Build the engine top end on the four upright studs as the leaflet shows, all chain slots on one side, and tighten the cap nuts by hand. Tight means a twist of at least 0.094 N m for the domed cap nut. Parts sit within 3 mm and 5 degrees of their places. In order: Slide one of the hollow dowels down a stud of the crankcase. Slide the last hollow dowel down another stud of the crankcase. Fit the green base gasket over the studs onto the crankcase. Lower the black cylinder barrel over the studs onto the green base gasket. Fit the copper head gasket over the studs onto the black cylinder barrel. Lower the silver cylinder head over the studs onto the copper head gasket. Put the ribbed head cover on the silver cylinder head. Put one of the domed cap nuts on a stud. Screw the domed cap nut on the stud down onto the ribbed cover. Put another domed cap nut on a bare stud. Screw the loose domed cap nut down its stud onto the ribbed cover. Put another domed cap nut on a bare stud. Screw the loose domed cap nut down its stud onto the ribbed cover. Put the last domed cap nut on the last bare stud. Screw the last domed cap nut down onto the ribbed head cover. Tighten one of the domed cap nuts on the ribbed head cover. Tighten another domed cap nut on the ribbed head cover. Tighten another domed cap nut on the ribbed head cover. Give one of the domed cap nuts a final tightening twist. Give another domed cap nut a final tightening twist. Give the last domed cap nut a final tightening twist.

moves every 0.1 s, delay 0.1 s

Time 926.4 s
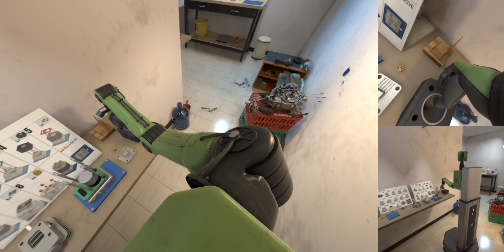C554 R410641351538591488415540535041t515519624i524575625m507575625r490540566e468601308 E451554

R500500500
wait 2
Rt500505500i500495500m500495500
hold
Rt500505500i500495500m500495500
Rt500504500i500495500m500495500
Rt500503500i500495500m500495500
Rt500503500i500495500m500495500
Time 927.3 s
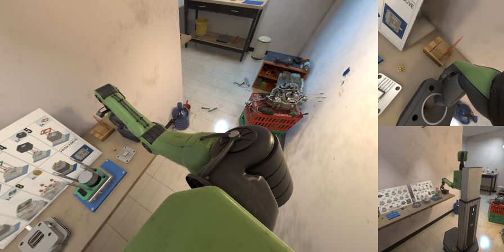C554 R410641351538591488415540535028t515525624i524568626m507568625r490540566e468601308 E451554

Rt500504500i500499500m500499500
Rt500508498i499495498m499495498
Rt503529490i498485495m499486494r500500498
Rt506544477i497475490m498477488r500500497
Rt507548472i496473488m499474486r500500497
Rt507548472m500474486r500500497
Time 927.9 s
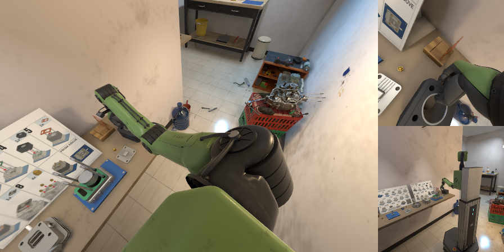C554 R409641351538592488415539535021t515529624i527564625m502565624r490540563e468602307 E451554

Ri492475489r500500497
Rr500500497
Rr500500497
Rr500495501
hold
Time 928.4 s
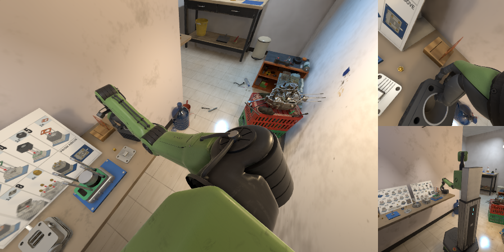C554 R409641351537592488415539535020t516529624i533562624m505565625r490539560e468602307 E451554

Rr500497502
hold
hold
hold
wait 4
R499497502
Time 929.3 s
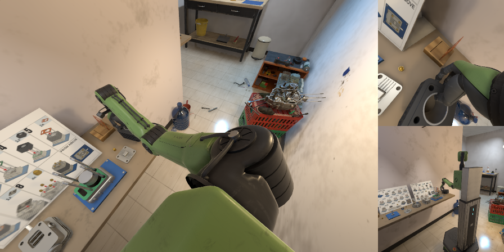C554 R410641351538592488415540535020t516529624i532562624m505565625r490536562e468602307 E451554

R499490502e498488502
R499481502e498479502
R499473501e498473503
R501470501e497471504
R501472501499500497500e496474506
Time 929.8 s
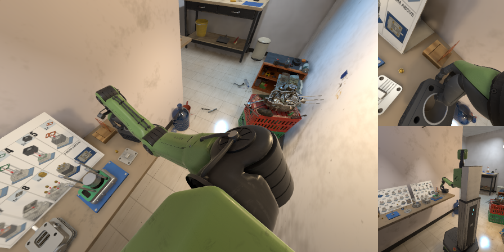C554 R410642350537592488415539535020t516529624i533562624m505566625r490536562e469603306 E451554

Re497486505
hold
R502495502499500497500
R502492502499500497500
hold
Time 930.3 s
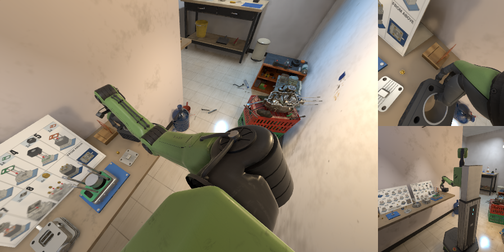C554 R409641350538592488415540535020t516529624i533562624m505566625r490536562e469602306 E451554

hold
R502490502499500497500e500491502
R502485502e499486502
R501478502e499481503
R502475501e498479503
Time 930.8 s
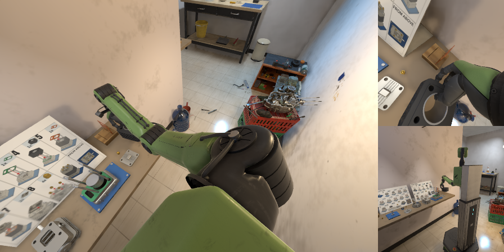C554 R409640350538592487415540535020t516529624i533562624m505566625r490536562e468601307 E451554

R502475501e499479502
R502478502e500479502
R501481502e500479502
R501480502e500479502
R502480502e500480502
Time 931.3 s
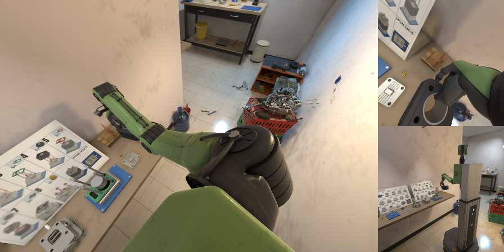C554 R409639350538592487415540535020t516529624i533562624m505566625r490536562e468601307 E451554

R502480501e500480502
R502479501e500479502
R502478502e500479502
R502480502e500480502
R502481502e500480502
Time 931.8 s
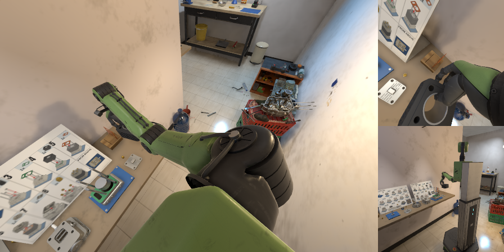C554 R409638350538592487415540535020t516529624i533562624m505566625r490536562e468601307 E451554

R502480502e500480502
R502479502e500480502
R502480501e500480502
R502479501e500479502
R502479501e500479502
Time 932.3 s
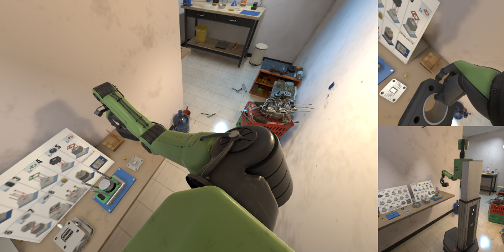C554 R409639350538592487415540535020t516529624i533562624m505566625r490536562e468601307 E451554

R502479502e500479502
R502479502e500479502
R502479502e500479502
R502478502e500479502
R502479501e500479502
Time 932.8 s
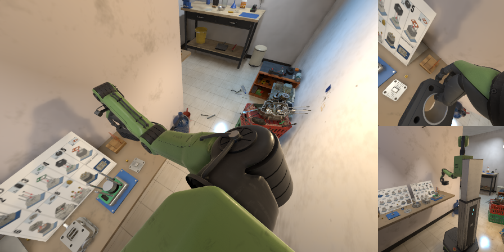C554 R409638350538592487415540535020t516529624i533562624m505566625r490536562e468601307 E451554

R502479501e500479502
R502480501e500479502
R502479502e500479502
R502479502e499479502
R502480502e500479502
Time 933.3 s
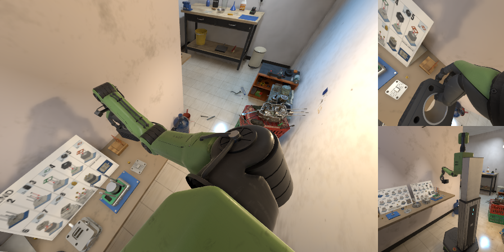C554 R409639350538592487415540535020t516529624i533562624m505566625r490536562e468601307 E451554

R502479501e500478502
R502480501e500478502
R502484501e500480502
R502490501e500486502
Re501495502
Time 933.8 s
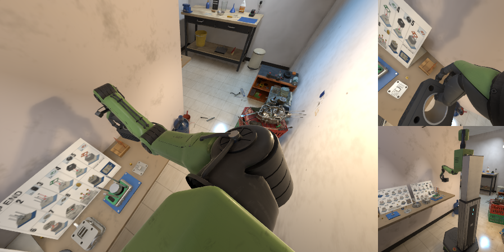C554 R409640350538592487415540535020t516529624i533562624m505566625r490536562e468601307 E451554

hold
hold
hold
hold
B500500495
B500500487
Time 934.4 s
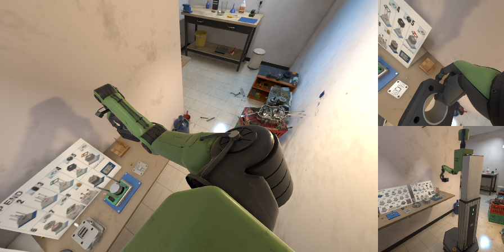C554 R409640350538591487415540535020t516529624i533562624m505566625r490536562e468601307 E451554

B500500477
B500500468
R504493503 B500500460
R504493503500500497500 B500500452
B500500445
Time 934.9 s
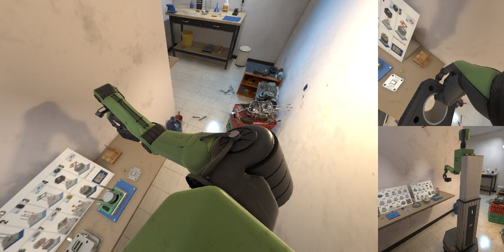C554 R409640350539591487415540535020t516529624i533562624m505566625r490536562e468601307 E451554

B500500439
R504494501 B500500433
B500500428
B500500423
B500500421
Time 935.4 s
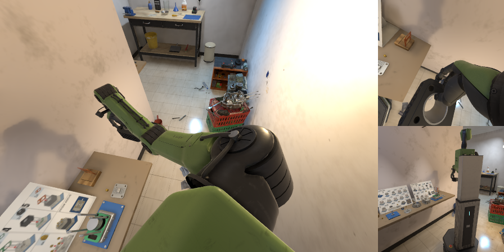C554 R410641350539591487415541535020t516529624i533562624m505566625r490536562e469601306 E451554

B500500418
R503493503 B500500417
B500500416
B500500416
B500500418
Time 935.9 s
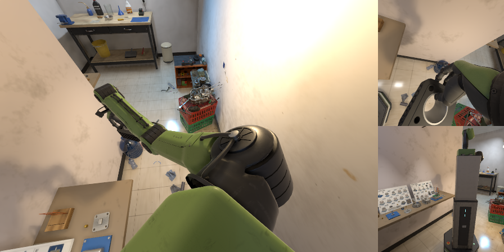C554 R410640350539591487415541535020t516529624i533562624m505566625r490536562e468601307 E451554

B500500420
B500500424
B500500429
B500500434
R503493501501500497500 B501500440
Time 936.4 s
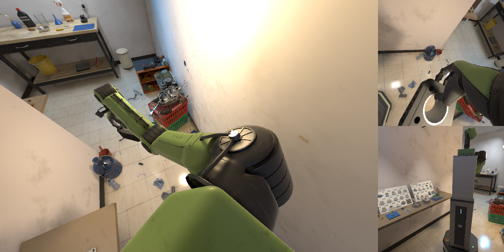C554 R409640350539591487415541535020t515529624i533562624m505566625r490536562e468601306 E451554

B501500446
R502494502 B500500454
B499500462
B500500471
R502493501 B500500479
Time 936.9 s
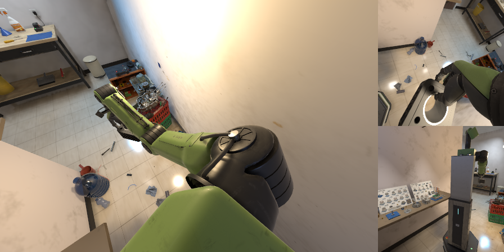C554 R409640350538592488415540534020t515529624i533562624m505566625r490536562e468601306 E451554

B500500488
R501494501 B499500496
B494500500
B486500501
B476500501
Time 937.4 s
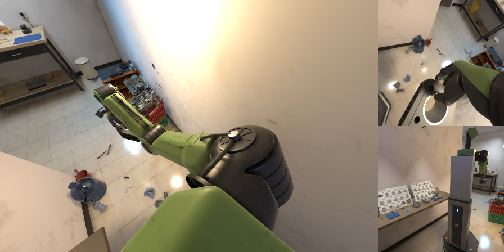C554 R410641350539591487415540534020t515529624i533562624m505566625r490536562e470601306 E451554

B467500501
B459500500
R504492499500500497500 B452500500
B446500500
B441500501
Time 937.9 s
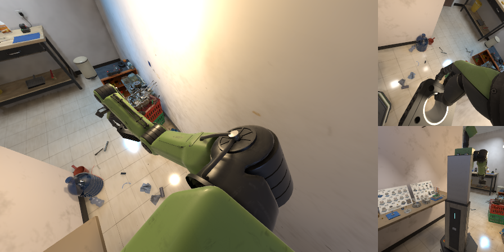C554 R409641350539591487415541534020t515529624i533562624m505566625r490536562e469601306 E451554

B436500500
B433500500
B430500500
B429500500
B428500500
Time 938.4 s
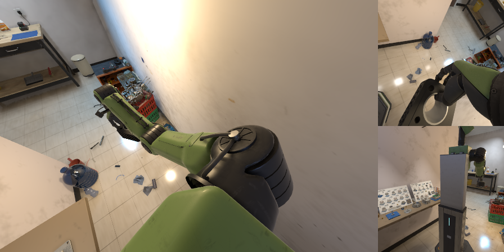C554 R409640350538591487415540534020t515529624i533562624m505566625r490536562e468601306 E451554

B429500500
B431500500
B435500500
B439500500
B443500500
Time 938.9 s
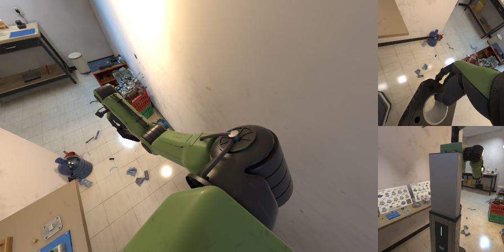C554 R409640350538592488415540534020t515529624i533562624m505566625r490536562e468601307 E451554

B449500499
B457500499
B465500500
B472500500
B481500500
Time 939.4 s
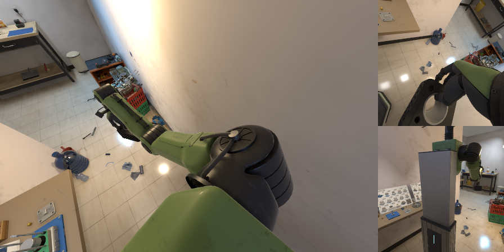C554 R409640350538592488415540534020t515529624i533562624m505566625r490536562e468601307 E451554

B490500500
B497500502
B500500507
B501500514
B500500522
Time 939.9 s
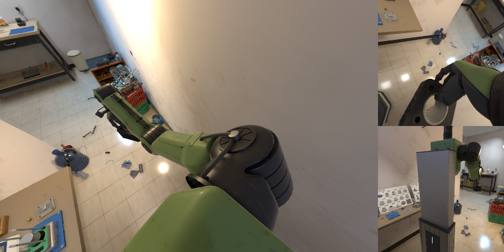C554 R409641350538591487415540534020t515529624i533562624m505566625r490536562e468601306 E451554

B500500530
B500500538
R501493500499500497500 B500500545
B500500551
B500500556
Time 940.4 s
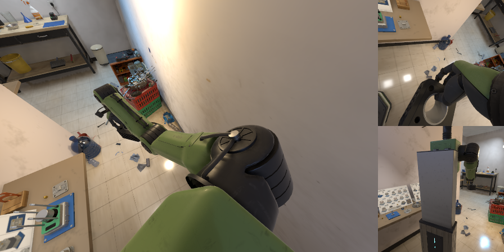C554 R409640350539591487415541534020t515529624i533562624m505566625r490536562e468601306 E451554

R501494500 B500500562
B500500567
B500500572
B500500576
B500500579
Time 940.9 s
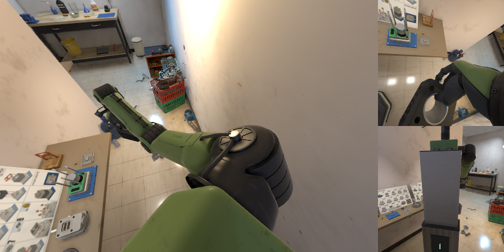C554 R409640350539591487415541534020t515529624i533562624m505566625r490536562e468601307 E451554

B500500582
B500500583
R502493499499500498500 B500500585
B500500586
B500500586
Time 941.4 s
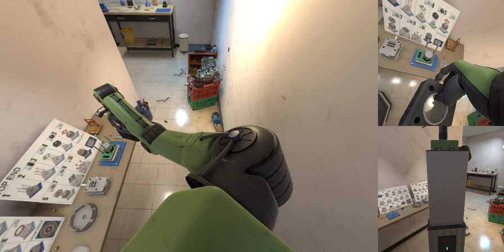C554 R409640350539591487415541534020t515529624i533562624m505566625r490536562e468601307 E451554

B500500585
B500500583
B500500580
B500500577
B500500574
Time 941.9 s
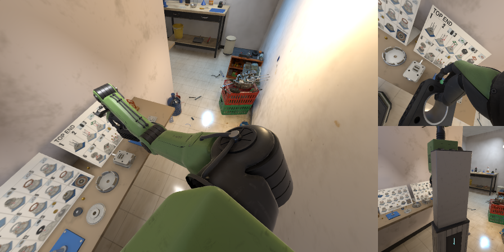C554 R409640350539591487415541534020t515529624i533562624m505566625r490536562e468601307 E451554

B500500570
B500500564
B500500559
B500500553
B500500547
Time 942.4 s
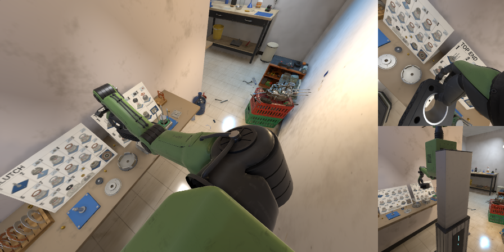C554 R409640350539591487415541534020t515529624i533562624m505566625r490536562e468601307 E451554

R503494501 B500500540
B500500533
B500500525
B500500518
R504493502 B500500510
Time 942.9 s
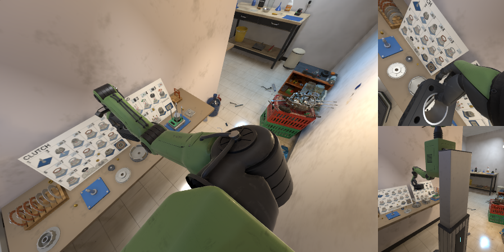C554 R409640350539591487415541534020t515529624i533562624m505566625r490536562e468601307 E451554

hold
R503494501
R502494501499500498500
hold
hold
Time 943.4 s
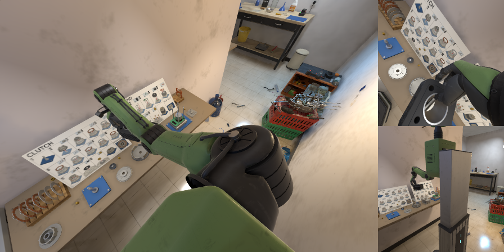C554 R409640350539591487415541534020t515529624i533562624m505566625r490536562e468601307 E451554

R502492497
R505489495500500499500
R510485493501500500500
R515482494502501501500
R521481497502505500500
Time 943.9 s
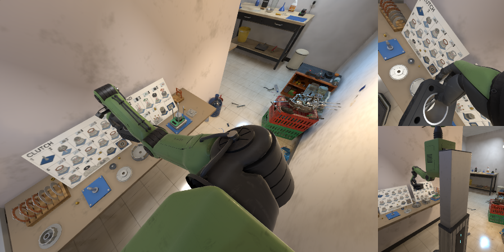C554 R412637347535593489414537535020t515529624i533562624m505566625r490536562e471606304 E451554

R526483502501509499500
R528487511501514497500
R527492519500517496500
R526495525500518495500
R524498526499519494500
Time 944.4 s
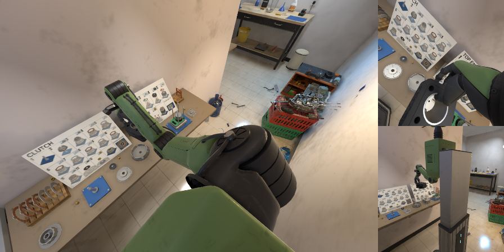C554 R424634353531593482426536557020t516529624i533562624m505566625r490536562e479610307 E451554

R523498526499519494500
R523498526499518495500
R523497527500518495500
R522497527500519495500
R522496527499519495500
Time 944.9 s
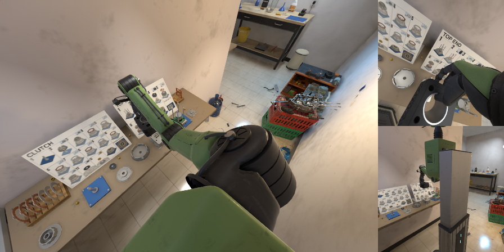C554 R435636367527592472451539578020t515529624i533562624m505566625r490536562e485608316 E451554

R522497526499519495500
R523496526500518495500
R523495525500518496500
R524495525500519496500
R524495524500519496500
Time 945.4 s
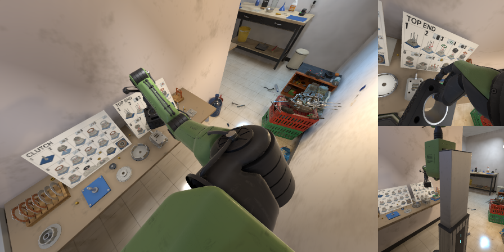C554 R447637381519591464481539590020t516529624i533563624m505566625r490536562e491603324 E451554

R525494524500518496500
R524493523500518496500
R525494522500519496500
R526494522500519496500
R526493522500519496500
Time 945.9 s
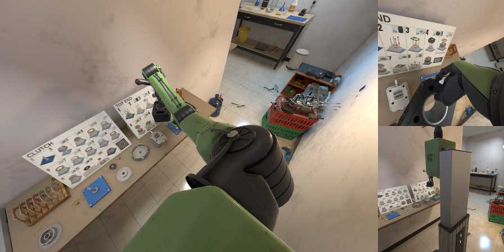C554 R460639394509592461514538592020t516529624i533563624m505566625r490536562e497598331 E451554

R526492521500519497500
R527492520500518497500
R528491519500518497500
R529491518500519497500
R530491518500519497500
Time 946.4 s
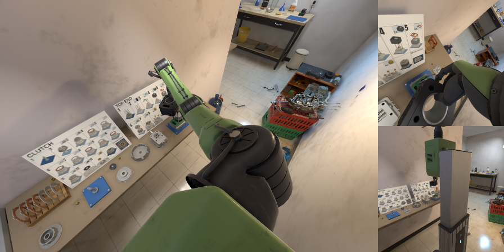C554 R476638405497593463545534583020t516529624i533563624m505566625r490536562e503592337 E451554

R530491517500518498500
R529490516500518498500
R526491513500516498500
R522490510500514498500
R517491507499511498500
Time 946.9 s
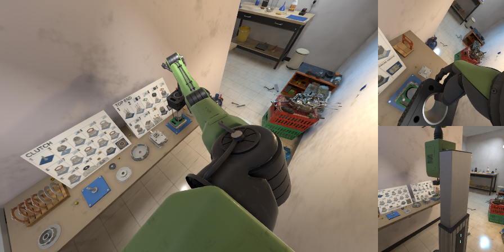C554 R490636413487594469568531567020t516529624i533563624m505566625r490536562e509587341 E451554

R513491506499508499500e500482506
R508492504498505499500
R504492503498503499500e497486505
hold
hold
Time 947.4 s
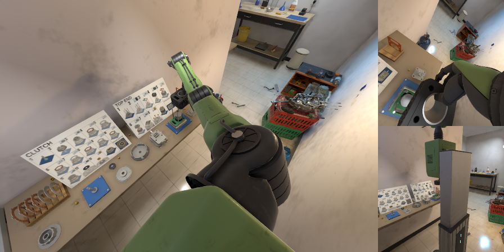C554 R495636415485595472574530561020t516529624i533563624m505566625r490536562e510586342 E451554

R498493500497501501500
R498492501497501502500e495489503
R499492501e496487502
R499492501498500502500e496487501
R499493500498500503500e496490501
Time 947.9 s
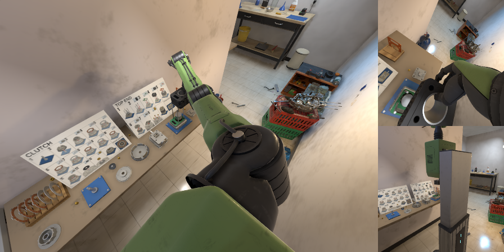C554 R495636415484594471574531560020t516529624i533563624m505566625r490536562e510584342 E451554

Re497491502
Re497490501
Re497490501
Re497490501
R499492499e497490500
R498490498498500503500e497490499
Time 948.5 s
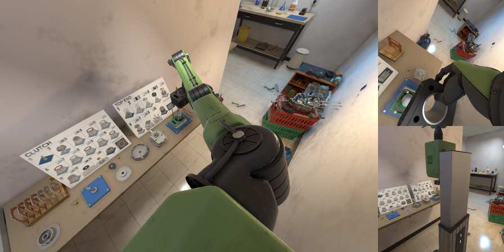C554 R495635415484594471574531560020t516529624i533563624m505566625r490536562e510584343 E451554

Re497491500
Re497490500
Re498490500
Re498490500
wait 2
R489499501500499505500
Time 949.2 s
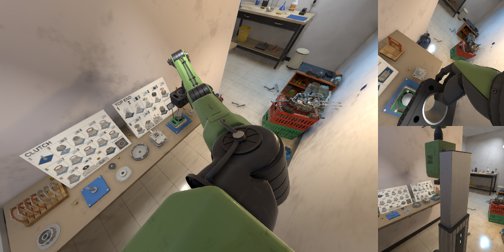C554 R494634414484594470574532560020t516529624i533563624m505566625r490536562e510584343 E451554

R479505502501498507500e487495498
R477506501500498506500e487494497
R482502501500499506500e490490498
R489500500500499505500e492489499
R493499499e494488498
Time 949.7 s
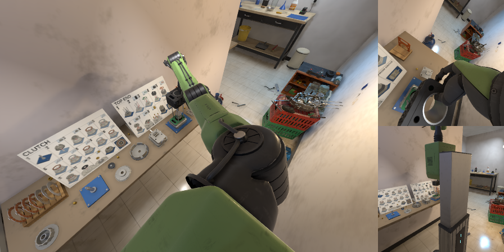C554 R486637415480594472571534562020t516529624i533563624m505566625r490536562e505583342 E451554

R496499499499499504500e495488498
R496499499e496489499
Re497490500
R499494500499500503500e497489499
R500493500e498489501
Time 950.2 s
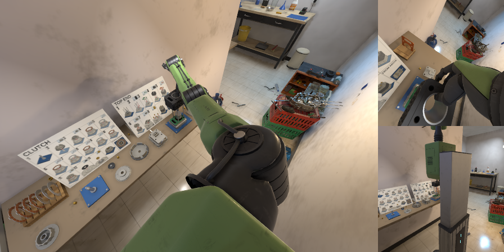C554 R484640415480594473570534563020t516529624i533562624m505566625r490536562e505584341 E451554

Re497489501
Re497489501
Re497489501
Re497489501
Re497489501
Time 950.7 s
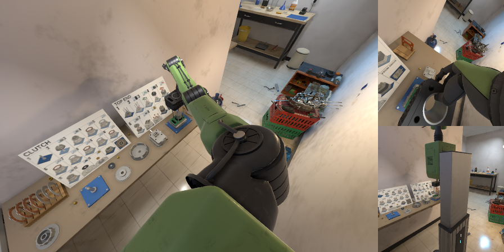C554 R485641415480594473570533564020t516529624i533562624m505566625r490536562e505584341 E451554

Re497489501
Re497489501
Re497489501
Re497489501
Re497489501
Re497489501
hold
Re497495502
hold
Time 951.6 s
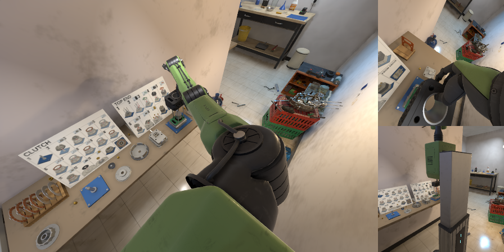C554 R484643415479594473570534563020t516529624i533562624m505566625r490536562e504583341 E451554

R500494499498501503500e498497501
R500492501e499499502
R501494501
R501492502498501503500
hold
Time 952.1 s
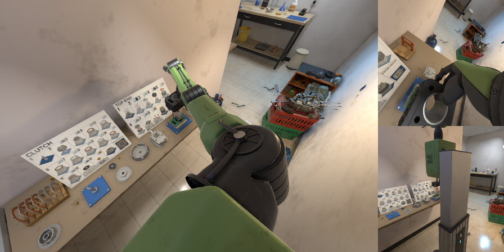C554 R485643415478594472570535563020t516529624i533562624m505566625r490536562e504582342 E451554

R499492498
Re499498500
Re499503501
hold
R500493500
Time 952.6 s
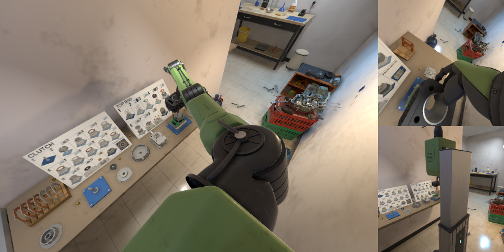C554 R485646415478594473570535563020t516529624i533562624m505566625r490536562e503583342 E451554

hold
R500496499e499502501
R500502499
R500506499e499506502
R499501500e498502500
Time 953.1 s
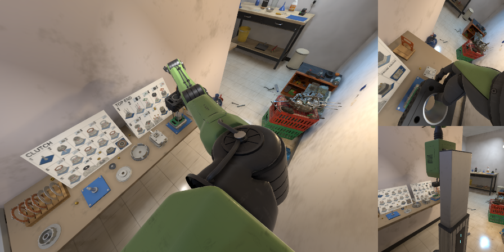C554 R485646415478594473570534562020t515529624i533562624m505566625r490536562e504584342 E451554

R499497500498500503500
Re497489502
R499490499e499495501
Re500506500
R500492499e501505500
